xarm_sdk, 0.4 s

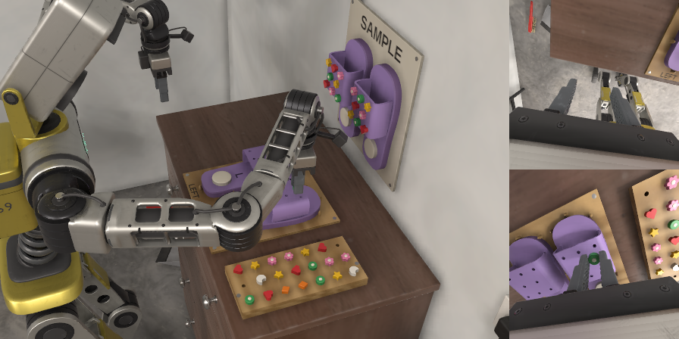R 532 -152 85, 0 -1 -100, -23 -97 1, 18. L 333 252 140, 0 0 -100, -6 -100 0, 56. Base. Camera 100 -985 920, 28 71 -65, 93 -37 0
right.set_servo_cartesian([532.2, -152.3, 84.8, 179.6, -0.2, -13.2])
right.set_gripper_position(137)
left.set_servo_cartesian([332.7, 251.6, 140.1, 179.9, 0.1, -3.4])
left.set_gripper_position(431)
base.move(0.0, 0.0, 0.0)

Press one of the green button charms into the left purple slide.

right.set_servo_cartesian([503.3, -61.6, 91.1, 179.8, 0.0, -13.2])
right.set_gripper_position(0)
left.set_servo_cartesian([332.7, 251.6, 139.8, 179.9, 0.1, -3.3])
